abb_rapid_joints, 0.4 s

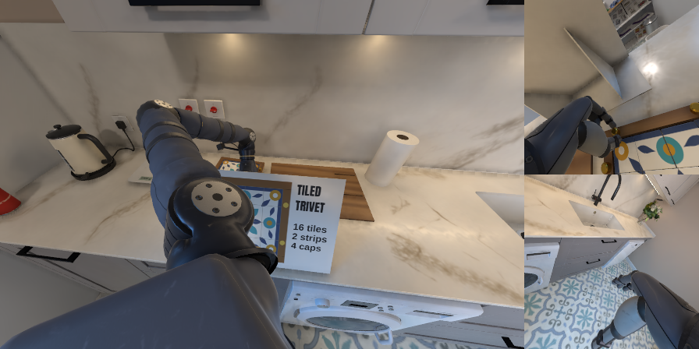R joints 14 63 27 121 69 -103 17, 425 -439 278, 0 0 -100, 100 0 0, 96, tips 15 -12 123, 21 106 124, 4 106 125, -13 107 122, -28 104 102. L joints 67 103 -99 90 125 -84 -136, 218 548 45, 0 0 -100, 36 93 0, 6, tips 15 -32 124, 16 -61 126, 6 -45 62, -11 -43 56, -22 -42 51. Torso joints 819. Base. Head 66 43. Camera 84 76 595, 30 67 -68, 91 -41 0
T_ROB_R: MoveAbsJ [13.6,63.0,26.6,120.7,68.9,-102.8,16.7], vmax, fine, tool0;
T_ROB_R: g_MoveTo 96.0;
T_ROB_R: Set_thumb [14.9,-12.0,123.1];
T_ROB_R: Set_index [21.1,105.6,124.2];
T_ROB_R: Set_middle [3.9,106.3,125.3];
T_ROB_R: Set_ring [-12.6,106.7,121.6];
T_ROB_R: Set_little [-28.2,104.4,102.2];
T_ROB_L: MoveAbsJ [67.3,103.0,-99.0,89.7,125.2,-84.1,-135.9], vmax, fine, tool0;
T_ROB_L: g_MoveTo 5.6;
T_ROB_L: Set_thumb [15.2,-32.3,124.3];
T_ROB_L: Set_index [16.1,-60.7,125.6];
T_ROB_L: Set_middle [6.1,-45.2,62.5];
T_ROB_L: Set_ring [-10.5,-43.3,55.7];
T_ROB_L: Set_little [-22.0,-41.6,51.0];
Set_torso [819.5];
Set_base [0.0,0.0,0.0];
Set_head [65.9,43.1];

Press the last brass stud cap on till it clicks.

T_ROB_R: MoveAbsJ [13.6,63.0,26.6,120.7,68.9,-102.8,16.6], vmax, fine, tool0;
T_ROB_L: MoveAbsJ [67.6,104.2,-97.6,91.1,124.9,-85.4,-134.9], vmax, fine, tool0;
T_ROB_L: g_MoveTo 13.2;
T_ROB_L: Set_thumb [15.2,-26.8,124.2];
T_ROB_L: Set_index [15.6,-66.0,125.4];
T_ROB_L: Set_middle [6.1,-43.2,67.2];
T_ROB_L: Set_ring [-10.0,-40.7,60.4];
T_ROB_L: Set_little [-21.6,-39.5,54.5];
